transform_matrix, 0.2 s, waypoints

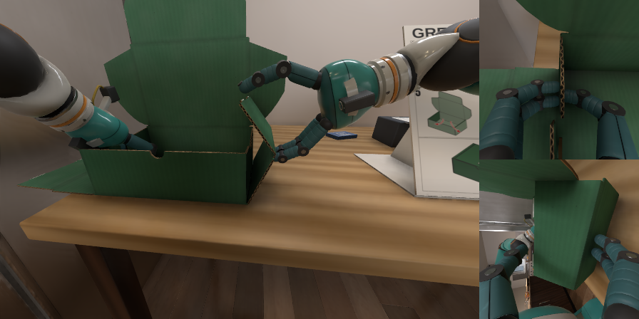R 462 14 113, 5 94 -35, 17 -35 -92, 102, tips 0 -58 146, 12 62 147, -12 60 147. L 507 279 20, 69 -2 -72, -1 -100 1, 0, tips 0 10 128, 12 -6 131, -12 -5 130. Base. Head 8 23. Camera 189 12 163, 91 13 -39, 14 -99 0
right matrix: 0.984 0.175 0.046 0.462 0.019 -0.352 0.936 0.014 0.180 -0.919 -0.350 0.113; gripper: 0.102; thumb: 0.000 -0.058 0.146; index: 0.012 0.062 0.147; middle: -0.012 0.060 0.147
left matrix: 0.720 -0.013 0.694 0.507 -0.003 -1.000 -0.016 0.279 0.694 0.009 -0.720 0.020; gripper: 0.000; thumb: 0.000 0.010 0.128; index: 0.012 -0.006 0.131; middle: -0.012 -0.005 0.130
base: 0.000 0.000 0.000
head: 0.139 0.401

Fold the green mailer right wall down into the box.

right matrix: 0.984 0.172 0.042 0.464 0.019 -0.339 0.941 0.026 0.176 -0.925 -0.337 0.117; gripper: 0.095; thumb: 0.000 -0.054 0.146; index: 0.012 0.057 0.148; middle: -0.012 0.057 0.147
left matrix: 0.704 -0.011 0.710 0.506 -0.004 -1.000 -0.011 0.280 0.710 0.005 -0.704 0.008; thumb: 0.000 0.004 0.125; index: 0.012 0.000 0.128; middle: -0.012 -0.001 0.128
head: 0.137 0.401
